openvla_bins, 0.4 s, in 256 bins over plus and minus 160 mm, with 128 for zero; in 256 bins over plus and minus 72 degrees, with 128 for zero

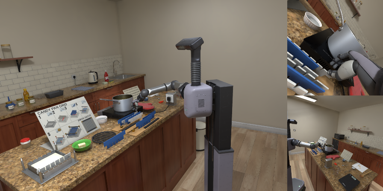R -79 125 1790, -3 94 34, -76 -25 60, 13, tips 12 26 104, 20 52 106, 5 52 105, -8 34 56. Base. Camera 657, -8 -96 -26

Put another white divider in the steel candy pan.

129 145 132 128 128 128 42 128 128 128 128 128 128 128 128 128 128 128 128 128 128 128
